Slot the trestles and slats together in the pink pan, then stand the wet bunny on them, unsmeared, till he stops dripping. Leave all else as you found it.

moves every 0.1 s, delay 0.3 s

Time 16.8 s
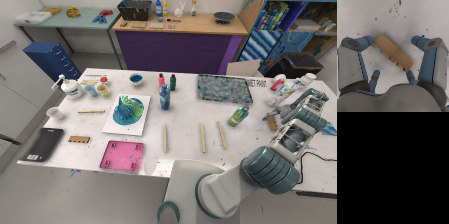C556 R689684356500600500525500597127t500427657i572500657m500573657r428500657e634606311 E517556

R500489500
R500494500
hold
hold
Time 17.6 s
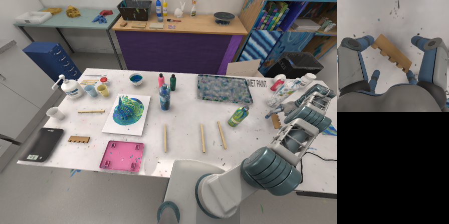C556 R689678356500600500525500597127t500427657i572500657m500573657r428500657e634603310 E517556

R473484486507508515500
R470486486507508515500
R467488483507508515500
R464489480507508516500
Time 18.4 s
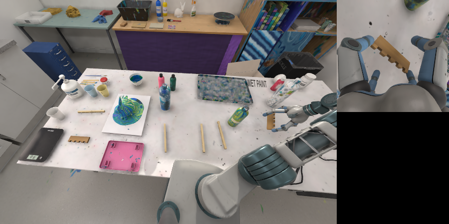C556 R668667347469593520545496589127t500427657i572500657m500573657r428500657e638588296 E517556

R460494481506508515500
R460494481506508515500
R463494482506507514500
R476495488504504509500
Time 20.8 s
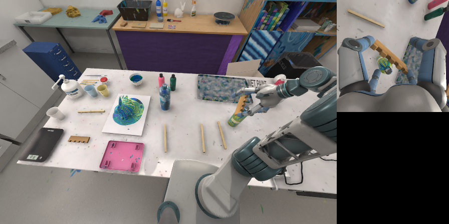C556 R594624349465589531550489586127t500428658i569500658m500573657r432500658e581545280 E517556

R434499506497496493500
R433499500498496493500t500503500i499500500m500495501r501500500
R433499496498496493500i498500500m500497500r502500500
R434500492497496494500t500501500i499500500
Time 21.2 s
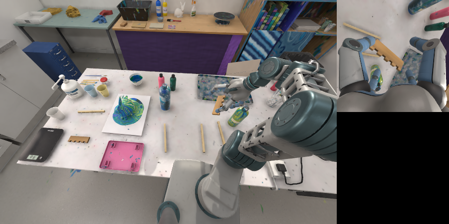C556 R567624355473593526544488589121t500430658i569500658m500570658r432500658e563546276 E517556

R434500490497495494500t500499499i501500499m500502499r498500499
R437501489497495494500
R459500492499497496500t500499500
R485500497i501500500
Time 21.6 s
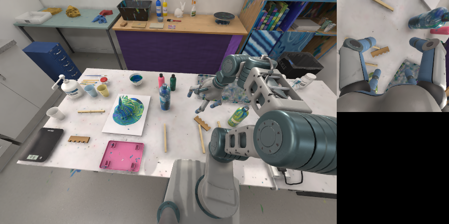C556 R539624353481596521538487592116t500432658i568500658m500566658r433500658e553549270 E517556

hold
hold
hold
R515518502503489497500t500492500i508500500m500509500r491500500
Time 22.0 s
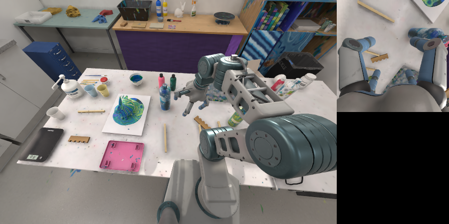C556 R525624350485597519534487593120t500430658i569500657m500569657r431500657e549550269 E517556

R529534504506479494500t500487500i513500500m500513500r487500500
R532537504506478493500
R528531504506481494500
R525528504506482494500m500503500e522496510
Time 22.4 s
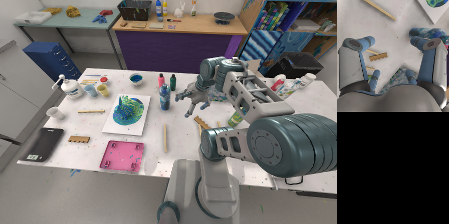C556 R529629351486597520524484596127t500427658i572500658m500573657r427500657e550549269 E517556

R526530504505482494500e537493519
R528532504504481493500e538492525
R530534504503479492500e528493531
R532538505501477491500e520496537
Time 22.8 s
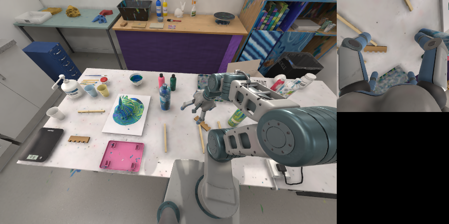C556 R541642353488596524494475597145t500418658i582500658m500582657r418500657e556548272 E517556

R534539506500476491500e515501540
R530535505499479492500e513506536
R523527504499483493500e511507527
R515518502499489495500e507507517
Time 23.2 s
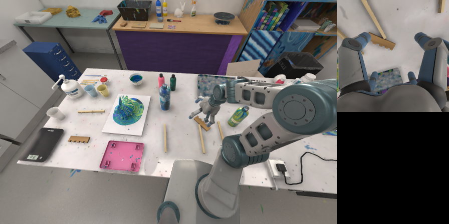C556 R554658355492597523461476589146t500418658i582500658m500582657r418500657e568545285 E517556

R509510501500494498500
R504504501
hold
hold
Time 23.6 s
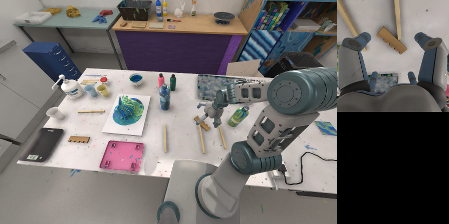C556 R563668356496598520440481578146t500418658i582500658m500582657r418500657e573548297 E517556

hold
R498514502494500498500
R497528505489500497500
R496535508487500497500
R497534506488500497500
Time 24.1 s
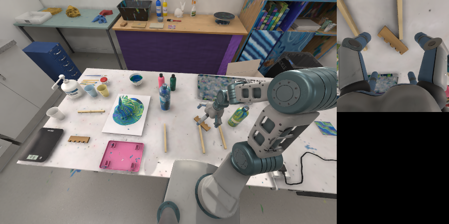C556 R564668357495598521440481577146t500418658i582500658m500582657r418500657e573548298 E517556

R498528503492500498500
R499522502496500499500
R500516501
R500512500
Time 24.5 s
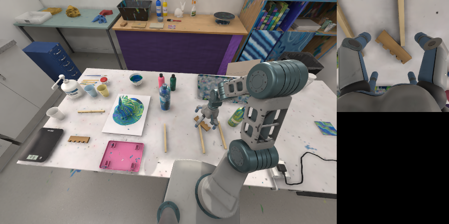C556 R562681358499600504439497579146t500418658i582500658m500582657r418500657e568556317 E517556

R500507500
hold
hold
Rt500505500i494500500m500494500r506500500
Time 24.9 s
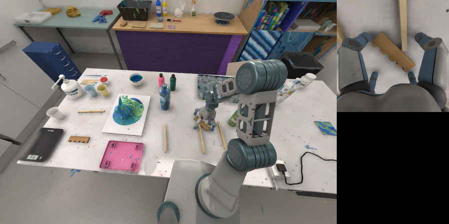C556 R562689359500600500439500579146t500418658i582500658m500582657r418500657e567561324 E517556

R501500500t500511500i488500500m500488500r512500500
Rt500512500m500488500r512500500
R501500500t500501500i498500500m500498500r502500500
Rt500501500i498500500m500497500r503500500
Rt500501500i498500500
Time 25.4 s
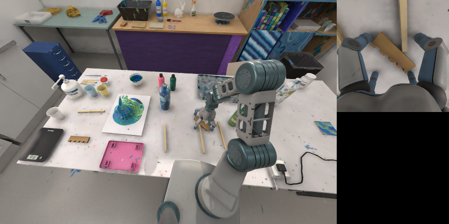C556 R562689359500600500439500579138t500421658i579500657m500579657r422500657e567561324 E517556

Rr503500500
hold
Rt500502500m500497500
R500499500
R500497500
R500493500
R500491500
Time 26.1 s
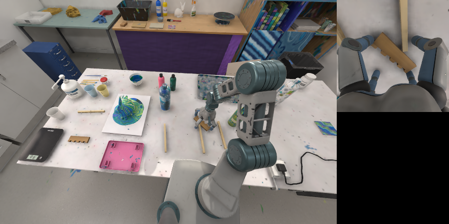C556 R562689359500600500439500579128t500426657i573500657m500573657r429500657e567561324 E517556

R500489499
R500487499
R500485500
R500485501
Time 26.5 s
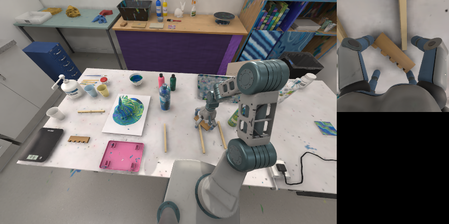C556 R562687359500600500439500579127t500426657i572500657m500573657r429500657e567559323 E517556

R500486501
R500488500
R500491500
hold
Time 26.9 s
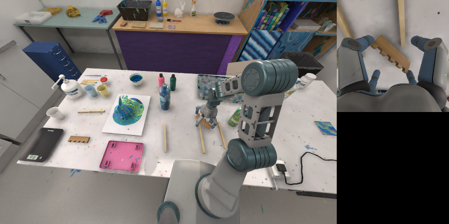C556 R562681359500600500439500579127t500426657i572500657m500573657r429500657e568556318 E517556

R500499500
hold
hold
R490491496496500505500
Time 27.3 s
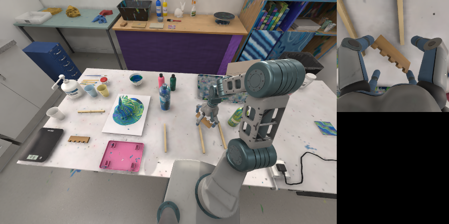C556 R562677359500600500439500579127t500426657i572500657m500573657r429500657e568555315 E517556

R480483492492500510500
R474480490491500512500
R471481488490500513500
R468483487490500513500
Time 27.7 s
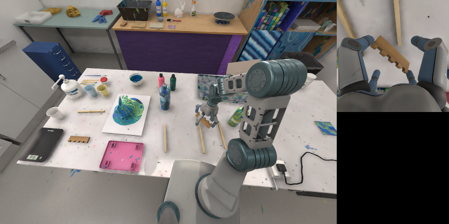C556 R559675357496600497439500579127t500426657i572500657m500573657r429500657e569554315 E517556

R465486486490500513500
R462488484489500514500
R460490483489500514500
R460491484490500514500
